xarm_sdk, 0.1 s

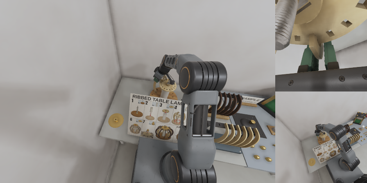R 586 129 174, 14 23 -96, -86 51 0, 14. Base. Camera 14 179 737, 61 10 -79, 17 -99 0
arm.set_servo_cartesian([586.3, 129.3, 174.4, -179.8, 15.8, -120.7])
arm.set_gripper_position(131)
base.move(0.0, 0.0, 0.0)

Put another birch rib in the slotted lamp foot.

arm.set_servo_cartesian([586.3, 129.3, 182.4, -179.7, 15.9, -120.5])
